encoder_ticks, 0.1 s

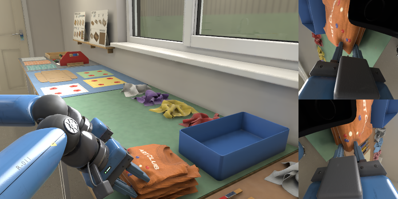R joints -47 -21 114 -36 -67 -31, 384 -63 852, 69 -5 -72, 72 -6 69, 34. L joints -40 -23 115 -27 -57 -47, 395 62 853, 69 -8 -72, -72 6 -69, 34. Torso joints 723. Base. Camera 162 -463 1209, 51 80 -32, 84 -54 0
1508,1806,3345,1635,1289,1697,34,1591,1789,3358,1739,1398,1511,34,723,0,0,2048

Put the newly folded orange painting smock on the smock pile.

1510,1808,3347,1637,1289,1694,34,1592,1791,3361,1740,1396,1509,34,723,0,0,2048
